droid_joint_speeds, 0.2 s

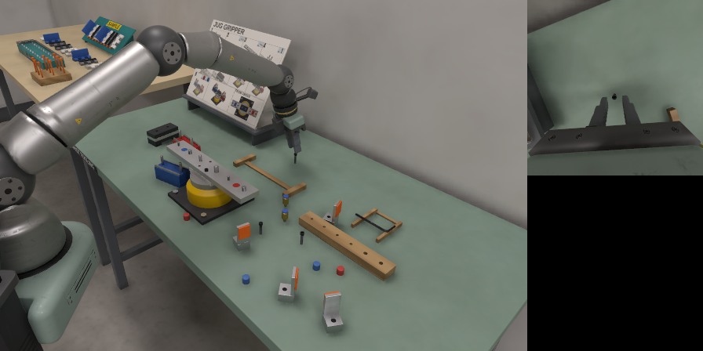R joints 42 61 -7 56 2 48 17, 549 -539 863, 11 -23 -97, -89 -46 0, 26. Torso joints 512. Base. Camera -528 -466 1433, 85 2 -53, 2 -100 0

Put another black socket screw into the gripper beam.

[0.01, 0.13, 0.00, -0.12, 0.01, -0.01, 0.00, 0.76, 0.000, 0.000, 0.000, 0.00]
